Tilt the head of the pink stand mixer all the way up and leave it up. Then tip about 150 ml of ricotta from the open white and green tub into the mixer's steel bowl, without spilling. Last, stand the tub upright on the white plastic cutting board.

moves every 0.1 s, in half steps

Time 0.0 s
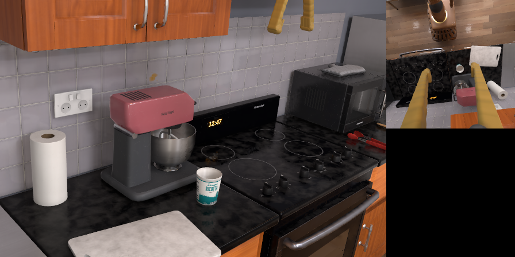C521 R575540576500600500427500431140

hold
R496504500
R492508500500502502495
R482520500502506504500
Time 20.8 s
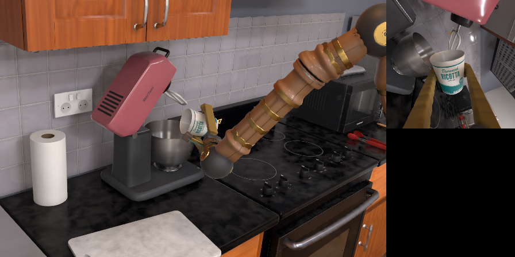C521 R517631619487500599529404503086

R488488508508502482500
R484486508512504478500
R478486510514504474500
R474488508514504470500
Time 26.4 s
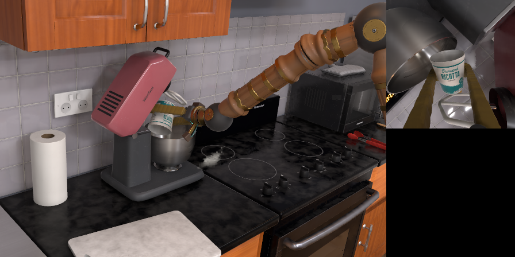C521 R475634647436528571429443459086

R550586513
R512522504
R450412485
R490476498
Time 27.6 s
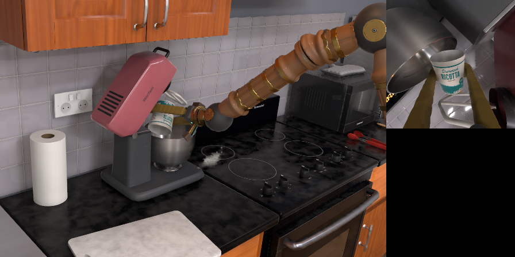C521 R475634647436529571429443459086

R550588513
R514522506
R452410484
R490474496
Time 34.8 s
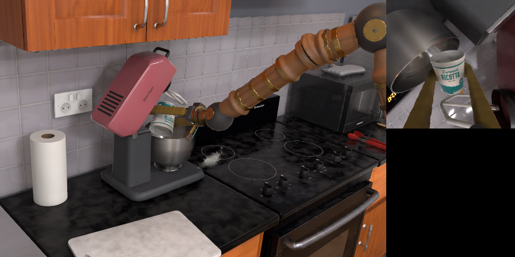C521 R480643649435529570429443458086

R452412482
R490476496
R550586515
R512520504
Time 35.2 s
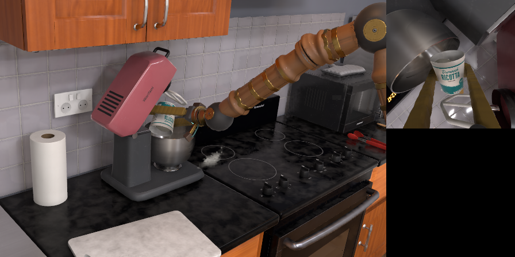C521 R478640648436530571429443459086

R452410482
R490476496
R550588515
R512522506
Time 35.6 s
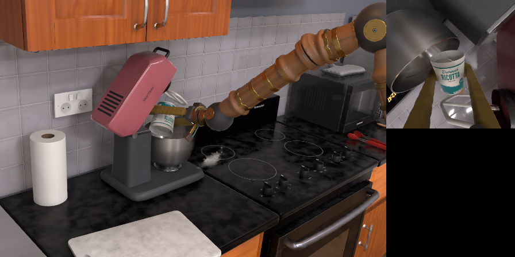C521 R480643649435529570429443458086

R452410482
R490474496
R550586515
R512522504
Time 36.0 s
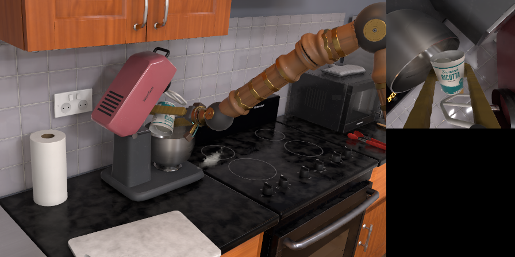C521 R480643649435529570429443458086

R452410482
R490474496
R550588515
R512522506
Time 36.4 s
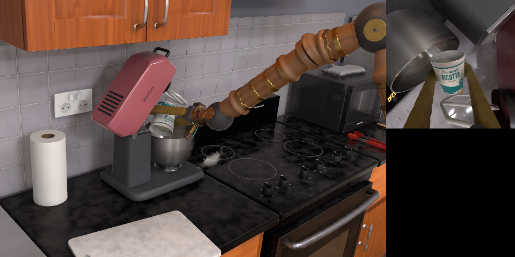C521 R480643649435529570429443458086

R452410482
R490474496
R548588516
R512522504
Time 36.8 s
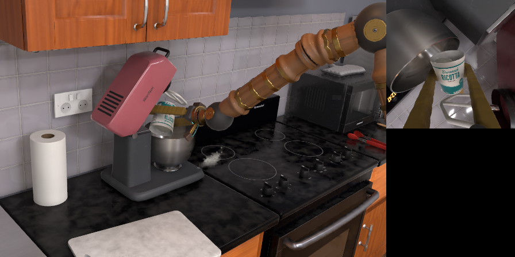C521 R480643649435529570429443458086

R452410482
R492474496
R550588515
R512522506
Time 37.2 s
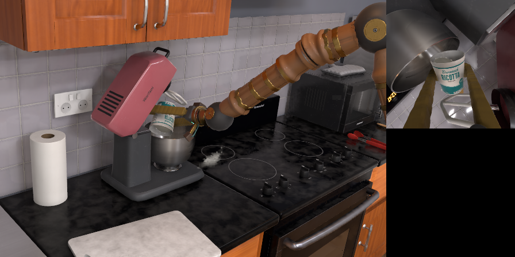C521 R480643649435529570429443458086

R452410484
R490474496
R548588514
R512522504
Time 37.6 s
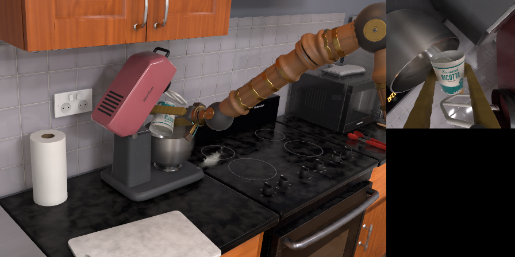C521 R480643649435529570429443458086

R452410482
R492474496
R550588515
R512522506
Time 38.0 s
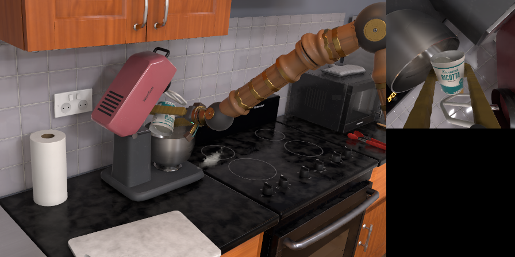C521 R478639648436530570429443459086

R452410484
R490472496
R550588513
R524544508
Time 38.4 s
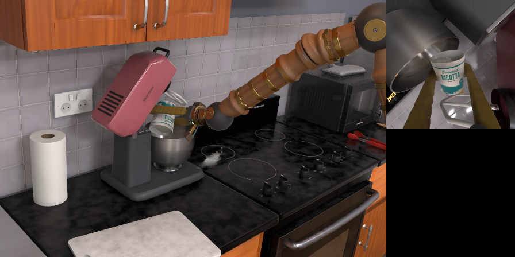C521 R478639648436530570429443459086

R468440488
R462426486
hold
R498496500
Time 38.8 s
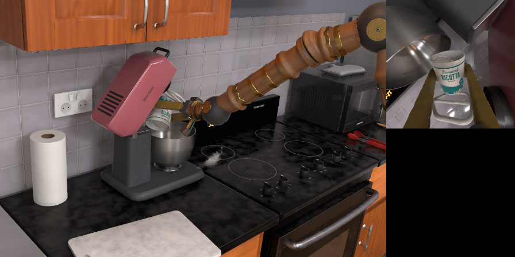C521 R475634647435530570429443459086

hold
hold
hold
R502500498
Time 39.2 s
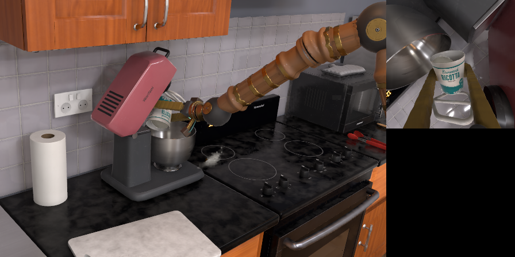C521 R475634647435529570430443458086

hold
R500500500
hold
hold
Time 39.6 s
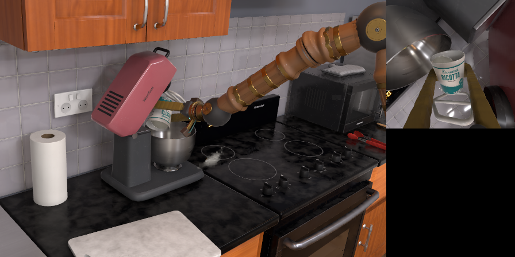C521 R475634647435529570430443458086

hold
hold
hold
hold
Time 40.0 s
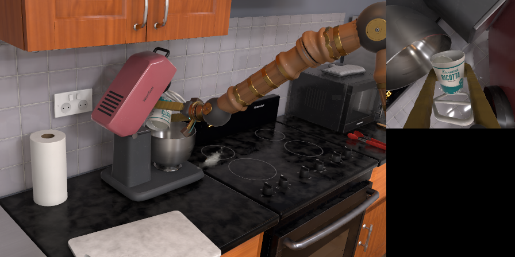C521 R475634647435529570430443458086

hold
hold
hold
hold
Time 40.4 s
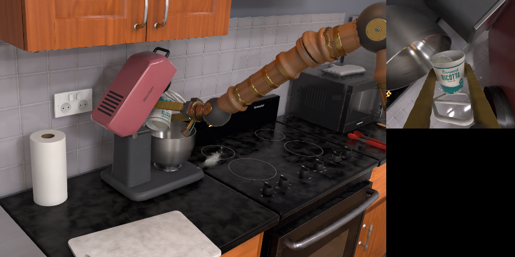C521 R475634647435529570430443458086

hold
R502500496510496494500
R504502494518492490500
R504502492520490490500
